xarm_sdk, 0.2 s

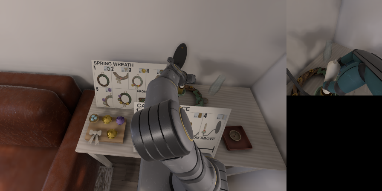R 495 14 253, 52 7 -85, 11 -99 -1, 16, tips 13 22 105, 18 50 106, 4 51 105. Base. Camera 11 168 776, 57 7 -82, 12 -99 0
arm.set_servo_cartesian([495.2, 14.2, 253.0, -179.1, -31.7, 5.6])
arm.set_gripper_position(165)
arm.move_thumb(12.6, 22.4, 104.7)
arm.move_index(18.2, 49.8, 105.6)
arm.move_middle(3.8, 51.4, 105.0)
base.move(0.0, 0.0, 0.0)

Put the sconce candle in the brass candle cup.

arm.set_servo_cartesian([495.9, 14.3, 248.8, -179.1, -31.7, 5.5])
arm.set_gripper_position(12)
arm.move_thumb(14.3, 35.3, 101.6)
arm.move_index(17.3, 40.9, 102.6)
arm.move_middle(4.0, 47.6, 103.3)
base.move(0.1, -0.1, 0.0)
